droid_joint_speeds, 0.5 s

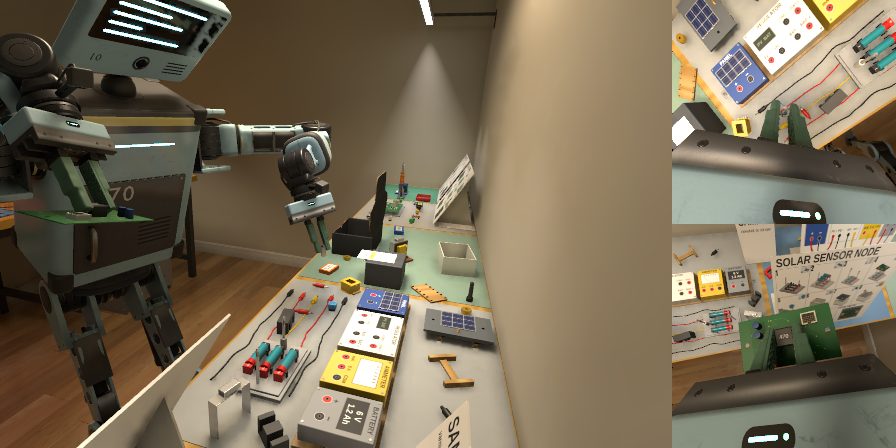R joints 102 55 -52 130 -111 104 43, 469 -252 373, 62 0 -79, 28 -93 22, 23. L joints 115 55 -102 123 -115 72 38, 491 235 185, 43 -2 -90, -53 -82 -23, 13. Torso joints 462. Base. Camera 997 -478 505, -53 80 -29, 83 56 5

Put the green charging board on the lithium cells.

[0.00, 0.00, 0.00, 0.00, 0.00, 0.00, 0.00, 1.00, -0.11, -0.49, 0.05, -0.35, 0.15, -0.26, -0.19, 1.00, -0.001, 0.000, 0.000, 0.000]
